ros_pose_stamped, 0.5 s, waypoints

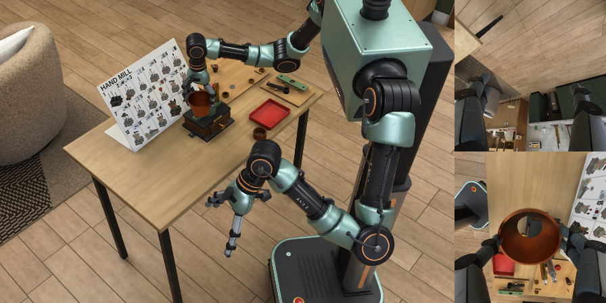R 492 -362 232, 0 0 -100, 80 -60 0, 88, tips 0 -54 146, 12 51 147, -12 51 147. L 470 333 410, 44 8 -89, -18 98 0, 126, tips 0 75 145, 12 -74 147, -12 -74 147. Base. Camera 498 997 1382, -5 -68 -73, -100 10 -2
right_pose: {position: {x: 0.4925, y: -0.3621, z: 0.2318}, orientation: {x: 0.895, y: 0.445, z: 0.001, w: 0.001}}
right_gripper: {position: 0.0883}
right_thumb: {thumb_x: 0.0000, thumb_y: -0.0542, thumb_z: 0.1458}
right_index: {index_x: 0.0115, index_y: 0.0515, index_z: 0.1466}
right_middle: {middle_x: -0.0115, middle_y: 0.0510, middle_z: 0.1468}
left_pose: {position: {x: 0.4701, y: 0.3335, z: 0.4101}, orientation: {x: -0.086, y: 0.969, z: 0.022, w: 0.230}}
left_gripper: {position: 0.1261}
left_thumb: {thumb_x: 0.0000, thumb_y: 0.0751, thumb_z: 0.1454}
left_index: {index_x: 0.0115, index_y: -0.0741, index_z: 0.1465}
left_middle: {middle_x: -0.0115, middle_y: -0.0741, middle_z: 0.1465}
base: {forward: 0.0000, left: 0.0000, turn_left: 0.000}

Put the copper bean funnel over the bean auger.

right_pose: {position: {x: 0.4735, y: -0.4488, z: 0.3063}, orientation: {x: 0.903, y: 0.429, z: 0.001, w: 0.000}}
right_gripper: {position: 0.0739}
right_thumb: {thumb_x: 0.0000, thumb_y: -0.0355, thumb_z: 0.1457}
right_index: {index_x: 0.0115, index_y: 0.0367, index_z: 0.1466}
right_middle: {middle_x: -0.0115, middle_y: 0.0373, middle_z: 0.1468}
left_pose: {position: {x: 0.4699, y: 0.3327, z: 0.4104}, orientation: {x: -0.086, y: 0.969, z: 0.022, w: 0.231}}
